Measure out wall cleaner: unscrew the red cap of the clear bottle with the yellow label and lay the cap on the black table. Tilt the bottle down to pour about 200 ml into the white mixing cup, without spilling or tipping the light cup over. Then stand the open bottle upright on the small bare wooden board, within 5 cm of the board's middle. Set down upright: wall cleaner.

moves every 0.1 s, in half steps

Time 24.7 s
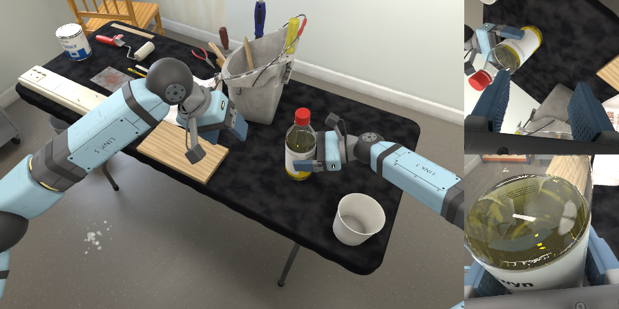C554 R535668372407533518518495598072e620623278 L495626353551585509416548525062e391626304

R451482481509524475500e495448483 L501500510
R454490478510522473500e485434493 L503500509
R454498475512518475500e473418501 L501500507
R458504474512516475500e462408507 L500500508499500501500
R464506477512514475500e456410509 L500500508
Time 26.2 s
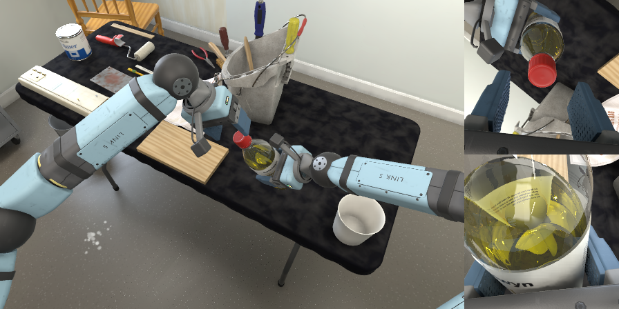C554 R517668363434558548537469588072e606589279 L496627357550586509415547523059e395626303

L517530500501500499495
L520532500
L518530502
L513520502
L507512502
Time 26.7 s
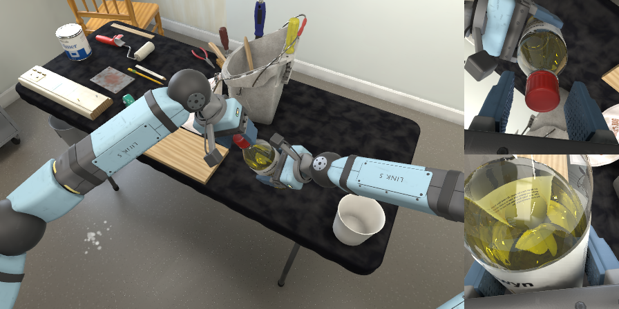C554 R517668363434558548537469588072e606589279 L501635357551586509415548524054e397630304

L503506500
L500502500500500500497
L499498499500500500497
L499498499
L499498499501500501460
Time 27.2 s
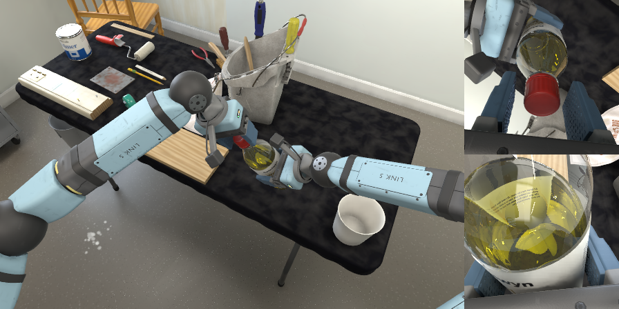C554 R517668363434558548537469588072e606589279 L501636357551586509415548524051e398630304

L500500500501500501460
L501500499500500500466
L500500500497498500500
L499500499493486498500
L499498499486472497500
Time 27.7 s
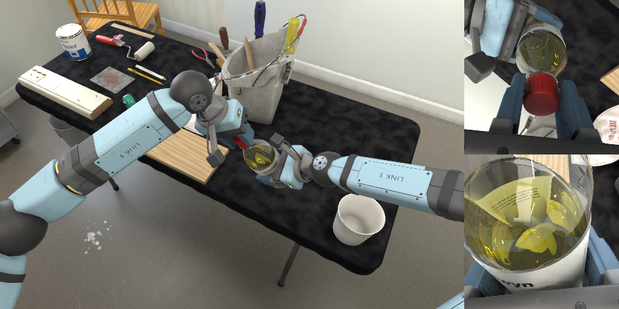C554 R517668363433558547536470588072e607589279 L501636357550586510414548520034e398630304

R500496500503504500500 L500500500473456495500
L500500500465440492500
L499500499456426492500
L499498499452416491500
L501498499449412491500
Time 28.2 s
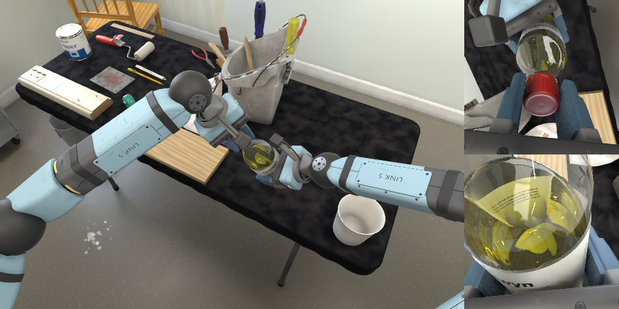C554 R517668363434558548537469587072e606589279 L501636357550586510423550461034e397629304

L500500500448412489500
L499500499448412489500e501504501
L499498499448412489500
L499500499446412491500
R501496499 L500500497446412491500
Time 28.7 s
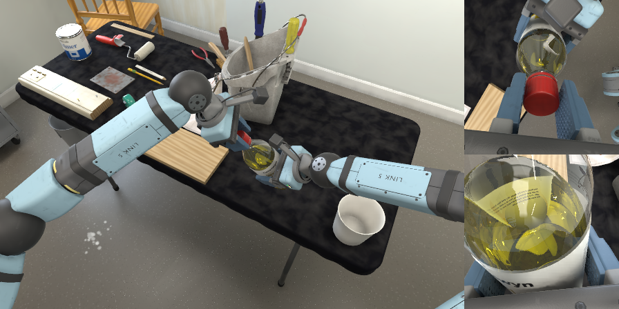C554 R517668363434558549537468587072e606589279 L501636357551586510498513401034e397629304

L500500497449412491500
L500498497448412492500
L499498499446412491500
L499500499448412489500
L497500497448412489500
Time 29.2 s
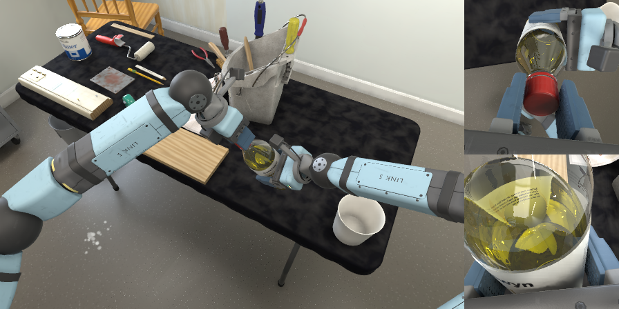C554 R517668363434557549537468587072e606589278 L501635357550586510571465439034e397627303

L500500497448412489500
L500498497446412491500
L500498497448414489500e500500500
L500498497448414489500
L500498497448412489500
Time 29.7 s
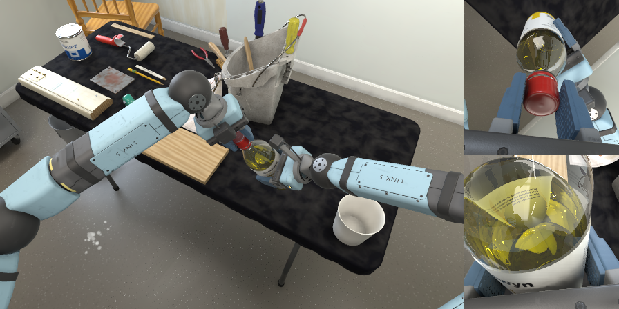C554 R517668363434557549537468587072e607590278 L501635357550586510580449531034e396626303

L500496497448412489500
L500496497448414489500
L500498497448414489500
L500498497448412489500
L500498497448412489500e501500501
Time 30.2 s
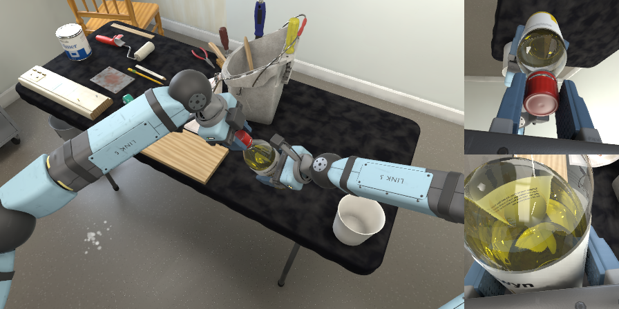C554 R517668363434557549537468587072e607590278 L501635357550586510518479596034e396624303

L499496499451418489500
L496496499470450493500
L496492499490484498500
hold
hold
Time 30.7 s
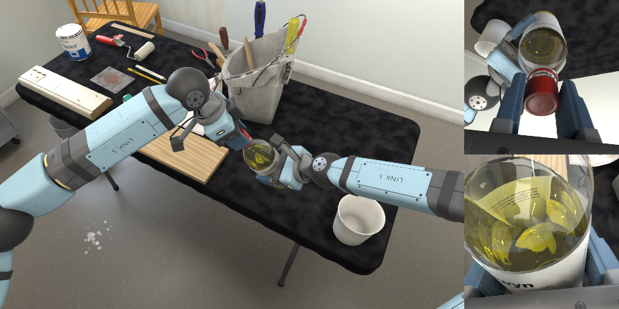C554 R517668363434557549537469587072e606589278 L500634357550586509478502598034e395623303

hold
hold
L499498499
hold
L499498499
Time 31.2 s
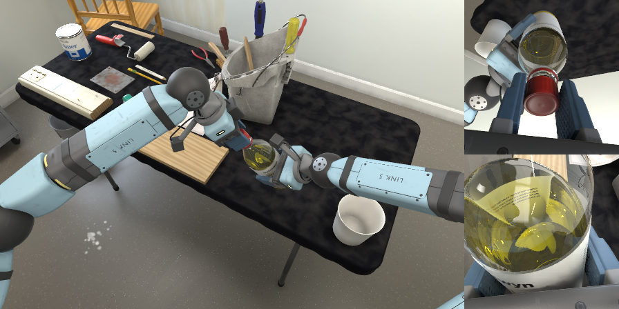C554 R517668363434557549537469587072e606589278 L500634357550586509479502598034e395623303

L499498499
hold
hold
L496494499
L492486497
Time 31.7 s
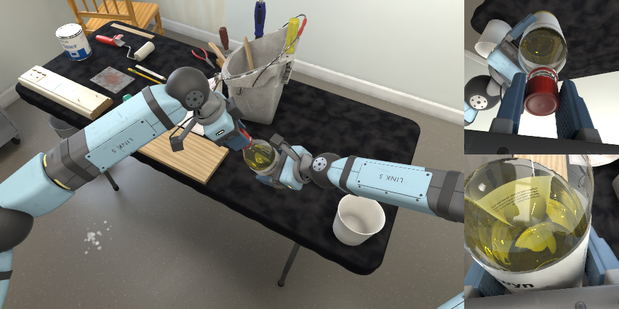C554 R517668363434557549537469587072e606589278 L500633357550586509479502598034e395623303

R500494497 L486478497
R503490494500502503500 L482476498
R510482485500506508500 L480488503500498500500
R517472472500508514500 L480504508
R526464461500512520500 L484528513501496501500
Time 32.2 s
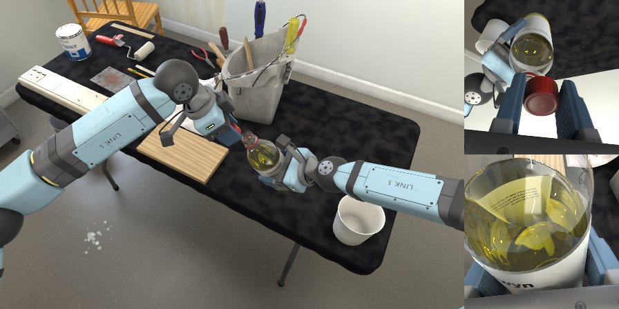C554 R519665359433554551543472586072e610591272 L495630358550586510478502597034e391622303

R532460455500516523500 L487546518
R536464454498516524500 L490554521500496503500
R535470455497516523500 L491556520500496503500
R535474455497514523500 L494558520500496503500
R536480454495512521500e524532415 L494562520501494501500
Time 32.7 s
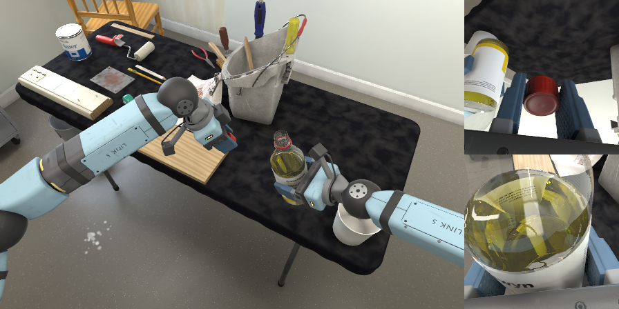C554 R529656347431540560560485579072e622601249 L493645363548587512474501597034e389629304

R539486454494512523500e517526414 L495566521501494501500
R543492450493512521500 L495572521500494503500
R548502440491510523500 L497586525500494503500
R548514434493506524500e503538397 L498596527500494503500
R545528434493502521500 L498600527500494503500
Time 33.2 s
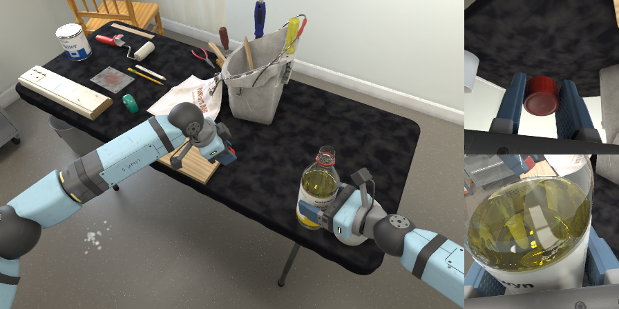C554 R541656332429529565568504573072e625610223 L492668370545588515468500595034e391640305

R536540431494498517500 L497600528500492503500
R528550428494494514500 L497598528500492503500
R521556427496490513500 L497596528500494503500
R511558428497486511500 L493590527501494504500
R502552436494486511500 L494576523500494503500
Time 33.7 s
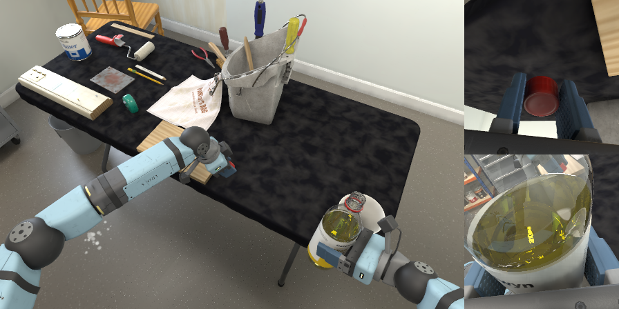C554 R548670313422521559562517577072e623617204 L491695378541589517462500593034e396652304

R498540452487490513500 L496560515
R498524469481492515500 L496546510501498501500
R499510484480496517500 L499532504
R499502493483498514500 L499520501
R500498497489500511500 L500510500
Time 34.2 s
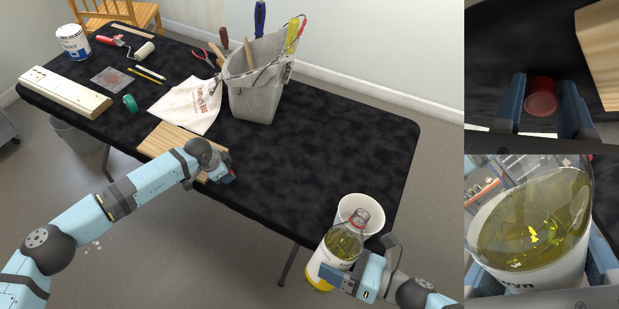C554 R548677306416518551554537576072e622615205 L490707380540590518461499592034e399658303

R500498500493500507500 L500504500
hold
L499500499
hold
hold
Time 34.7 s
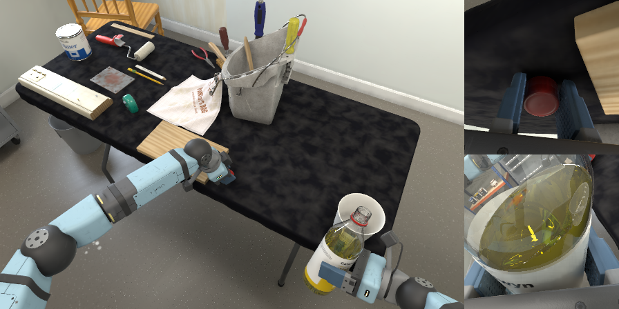C554 R548677306415517550553541575072e622615206 L490708380540590518461499592034e399659303

L500500500500500500523
hold
hold
hold
hold
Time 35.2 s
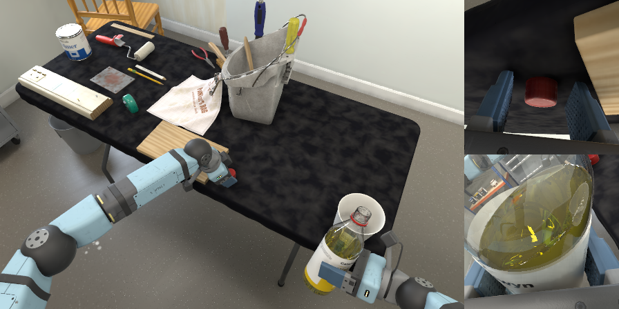C554 R548677306415517550553541575072e622615206 L490708380540590518461499592057e399659303

hold
R499498499499500501500 L499496499
R499498499496500504500 L494490497500500497500
R499500499491500508500 L486484497
R499504499484500513500 L473476495501500496500
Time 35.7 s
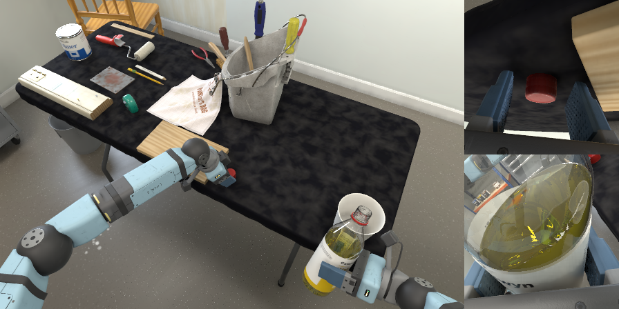C554 R547677305415516550551545573072e623614207 L489706380541589518461499592057e396658303

R497506497480500517500 L459468490503500494500
R496506496476500521500 L442464486502500493500
R496506496474500522500 L431464486502500493500
R497508497473500524500 L422466483503500492500
R497508497471500522500 L415466482503500492500
